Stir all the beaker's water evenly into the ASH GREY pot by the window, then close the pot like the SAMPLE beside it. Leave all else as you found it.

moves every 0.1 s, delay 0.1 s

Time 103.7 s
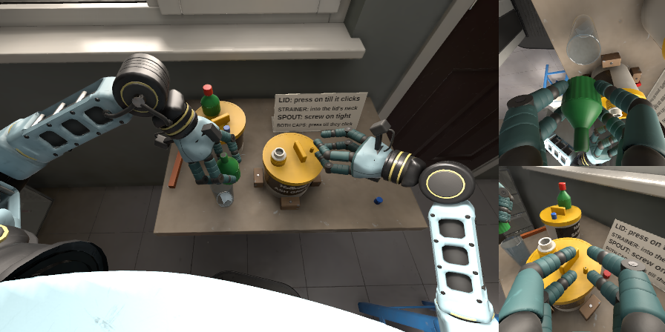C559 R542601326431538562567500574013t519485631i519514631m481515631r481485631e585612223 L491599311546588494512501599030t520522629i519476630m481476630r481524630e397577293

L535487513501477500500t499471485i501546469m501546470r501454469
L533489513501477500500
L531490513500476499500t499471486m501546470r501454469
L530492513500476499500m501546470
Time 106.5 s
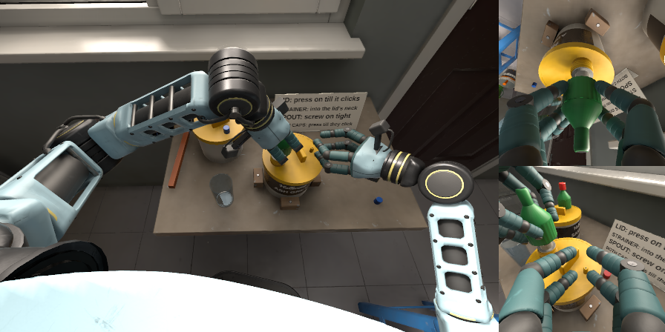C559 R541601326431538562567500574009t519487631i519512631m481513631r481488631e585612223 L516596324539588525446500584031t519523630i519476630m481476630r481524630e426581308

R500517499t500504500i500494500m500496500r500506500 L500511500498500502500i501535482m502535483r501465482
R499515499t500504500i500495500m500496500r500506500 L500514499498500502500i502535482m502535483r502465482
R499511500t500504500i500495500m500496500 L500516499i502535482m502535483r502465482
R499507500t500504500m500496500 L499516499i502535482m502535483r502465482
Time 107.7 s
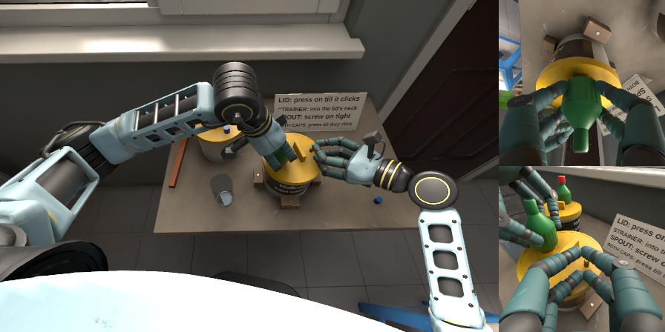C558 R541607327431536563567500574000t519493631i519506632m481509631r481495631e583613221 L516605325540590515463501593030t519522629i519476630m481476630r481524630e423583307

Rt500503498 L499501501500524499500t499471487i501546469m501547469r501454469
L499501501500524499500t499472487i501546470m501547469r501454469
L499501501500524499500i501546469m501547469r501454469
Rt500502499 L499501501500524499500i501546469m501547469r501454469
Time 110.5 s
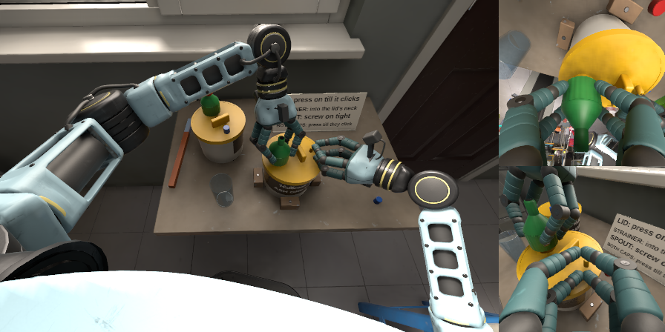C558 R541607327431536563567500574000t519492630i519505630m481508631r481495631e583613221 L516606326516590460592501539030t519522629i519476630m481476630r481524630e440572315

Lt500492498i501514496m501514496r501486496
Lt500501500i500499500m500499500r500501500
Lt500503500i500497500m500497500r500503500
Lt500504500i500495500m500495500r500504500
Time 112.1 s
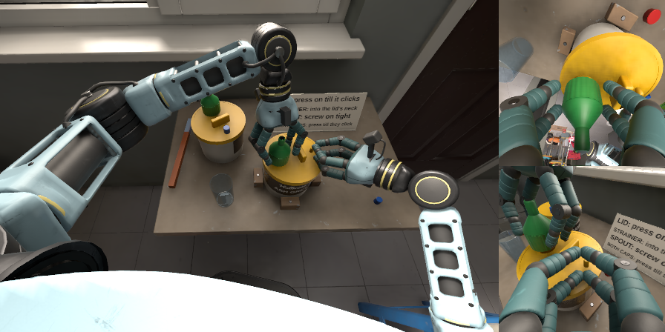C559 R541607327431536563567500574000t519492630i519505630m481508631r481495631e583613220 L516605325511596473592501539052t519534631i519466631m481466631r481534631e440570316

L501497497520500508500e503486504
L501498497519500507500e504482505
L501498498515500506500
L500499498510498504500e501486503
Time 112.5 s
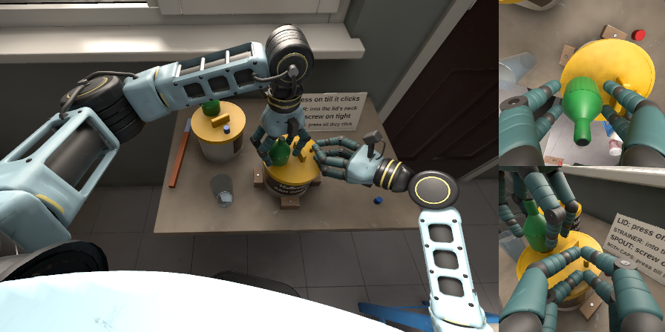C558 R541607327431536563567500574000t519492630i519505630m481508631r481495631e583613221 L516605325503600494592499539052t519534631i519466631m481466631r481534631e441566317

L500499499505486502500
L500500499502472501500
L500500500500455500500
L500500500500444500500e501501500
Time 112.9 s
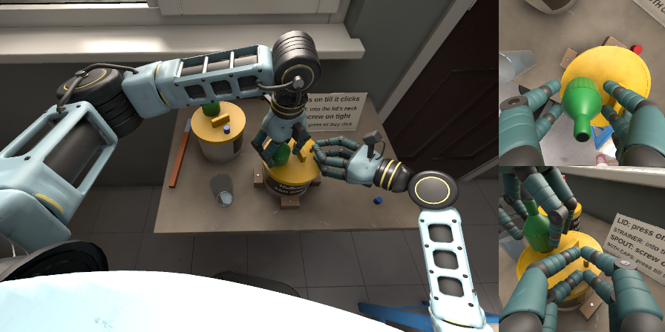C558 R541607327431536563567500574000t519492630i519505630m481508631r481495631e583613221 L517605325501600501578499563052t519534631i519466631m481466631r481534631e441563318

L499500500500438500500e499495501
L499500499500436500500
L499499499500435500500
L500500499500434500500
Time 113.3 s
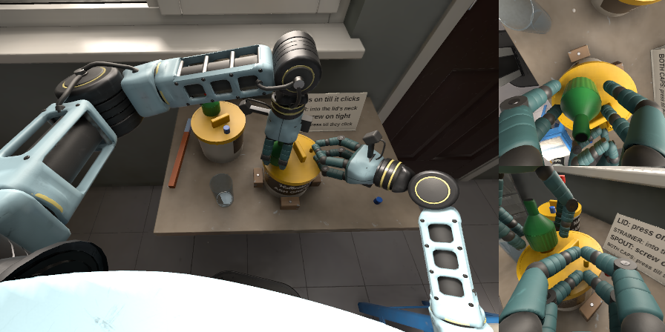C558 R541607327431536563567500574000t519492630i519505630m481508631r481495631e583613221 L516605325500600501524499597052t519534631i519466631m481466631r481534631e441562318

L500500500500434500500
L500500500500434500500e500494501
L500500500500435500500
L500499500500436500500
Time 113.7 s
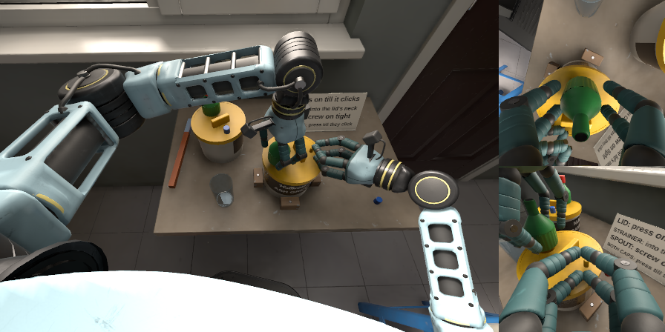C558 R541607327431536563567500574000t519492630i519505630m481508631r481495631e583613220 L516605325499600501440499580052t519534631i519466631m481466631r481534631e442562318

L500500500500442500500
L500500499500452499500
L500500499500469499500
L499500500500484499500
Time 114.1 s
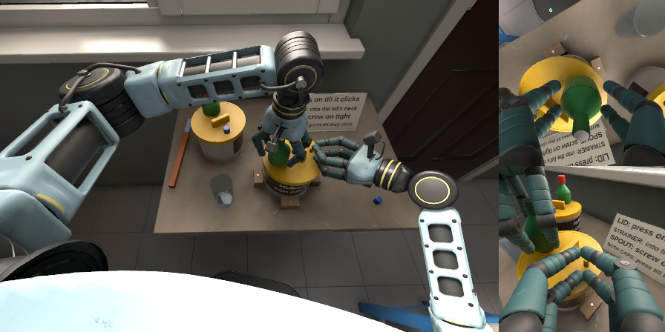C558 R541607327431536563567500574000t519492630i519505630m481508631r481495631e583613220 L517605325499600501407499537052t519534631i519466631m481466631r481534631e442562318

L499500500
hold
hold
hold
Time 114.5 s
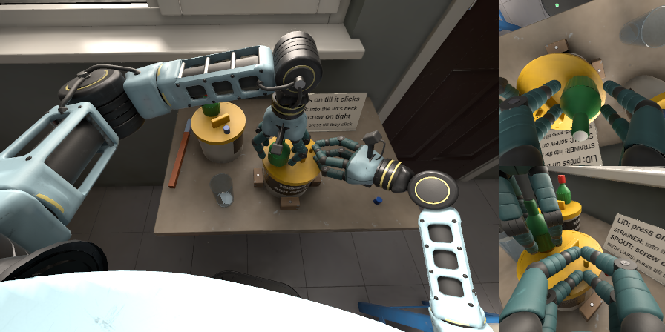C558 R541607327431536563567500574000t519492630i519505630m481508631r481495631e583613220 L516605325500600500404500528052t519534631i519466631m481466631r481534631e442563318

Lt500495500i500505500m500505500r500495500
hold
Lt500495500i500505500r500495500
Lt500495500i500505500m500505500r500495500
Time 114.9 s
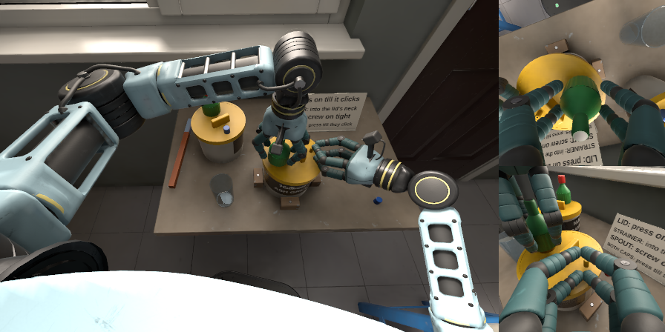C558 R541607327431536563567500574000t519492630i519505630m481508631r481495631e583613220 L516605325500600500404500529044t519530631i519470631m481470631r481530631e442563318

Lt500495500i500505500m500505500r500495500
Lt500495500i500505500r500495500
Lt500495500i500501500m500504500r500495500
Lt500500501m500499500r500495500
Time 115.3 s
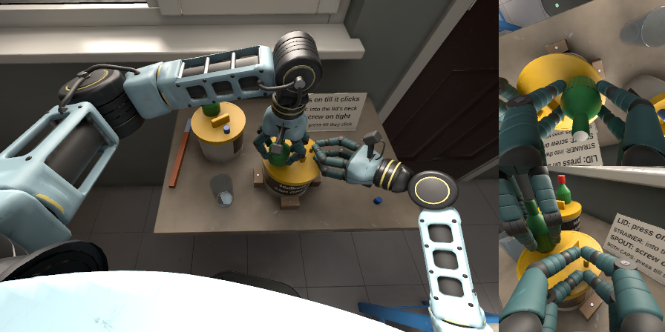C558 R541607327431536563567500574000t519492630i519505630m481508631r481495631e583613220 L516605325500600500404500529036t519525631i519473632m481473631r481525631e442563318

Lt500501500m500499500r500495500
Lt500493498i500512497m500510498r500491498
Lt500480492i500531488m500530489r500473488
Lt500474489i500540481m500538482r500464481
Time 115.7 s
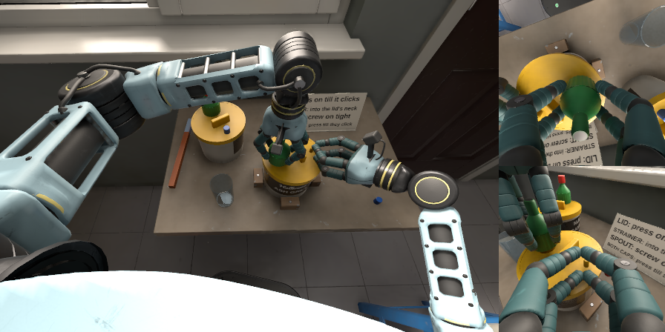C558 R541607327431536563567500574000t519492630i519505630m481508631r481495631e583613220 L516605325500600500404500529033t519523631i519474631m481475631r481522631e442563318

L500499500500508500500i500538481
L500499500500521501500t499475489i500539479m500538480r500463479
L500499500500538501500t499474488i500541477m500539479r500461477
L500499500500552501500
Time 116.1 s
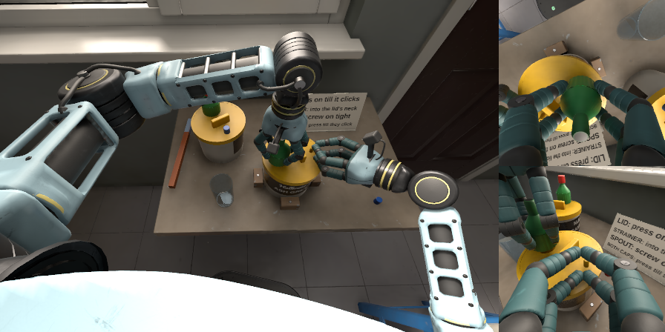C558 R541607327431536563567500574000t519492630i519505630m481508631r481495631e583613220 L516605325499600500409499542030t519522630i519476631m481477630r481521630e442563318

L499499500500561500500
L499499499500565501500t499471486i500545473m500543474r500458473
L499499499500567501500t499468483i500548468m500546469r500455468
L499499499500567501500
